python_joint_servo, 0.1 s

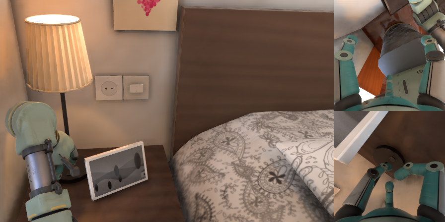R joints 40 -4 -14 90 124 128 47, 641 -148 59, 50 -14 -86, -7 98 -20, 10, tips 0 -1 147, 17 10 108, -17 10 108. L joints 119 16 -76 114 -96 120 -27, 313 19 363, 0 0 -100, 0 -100 0, 142, tips 0 82 147, 71 -41 147, -71 -41 147. Torso joints 93. Camera -26 -278 563, 87 -18 -46, -17 -98 5
right.servo_j([0.705, -0.074, -0.241, 1.566, 2.168, 2.239, 0.820])
right.gripper.move(0.010)
right.move_thumb(0.000, -0.001, 0.147)
right.move_index(0.017, 0.010, 0.108)
right.move_middle(-0.017, 0.010, 0.108)
left.servo_j([2.082, 0.282, -1.324, 1.989, -1.674, 2.095, -0.474])
left.gripper.move(0.142)
left.move_thumb(0.000, 0.082, 0.147)
left.move_index(0.071, -0.041, 0.147)
left.move_middle(-0.071, -0.041, 0.147)
torso.move(0.093)

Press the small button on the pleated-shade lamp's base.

right.servo_j([0.712, -0.033, -0.296, 1.720, 2.137, 2.399, 0.718])
right.move_thumb(0.000, -0.001, 0.146)
left.servo_j([2.082, 0.281, -1.324, 1.989, -1.674, 2.094, -0.473])
